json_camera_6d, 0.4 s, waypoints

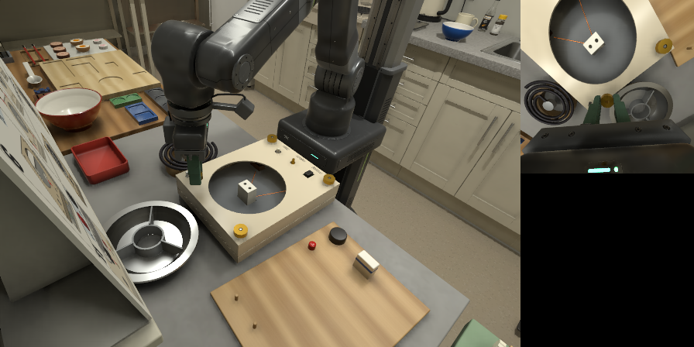R -121 -1 576, -8 76 65, 7 65 -75, 22. Base. Camera 1345, 8 -76 -65
{"arm": {"position": [-0.121, -0.001, 0.576], "rotation": [0.995, 0.012, 0.104, 0.071, 0.653, -0.754], "gripper": 0.022}, "base": [0.000, 0.000, 0.000]}

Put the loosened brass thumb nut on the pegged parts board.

{"arm": {"position": [-0.080, 0.041, 0.532], "rotation": [0.693, 0.504, -0.515, -0.717, 0.410, -0.564], "gripper": 0.000}, "base": [0.000, 0.000, -0.001]}
